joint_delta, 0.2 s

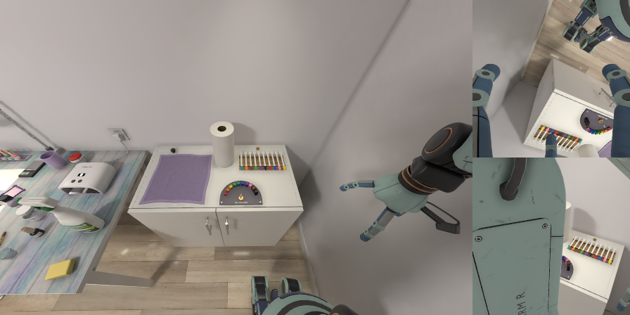R joints 32 -12 128 6 56 -125, 249 -151 258, 0 0 -100, 0 100 0, 142, tips 0 -82 147, 71 41 147, -71 41 147. Torso joints 253. Base. Camera 51 214 697, 65 4 -76, 6 -100 0

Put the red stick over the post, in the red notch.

R498500500499500503500 B503528500
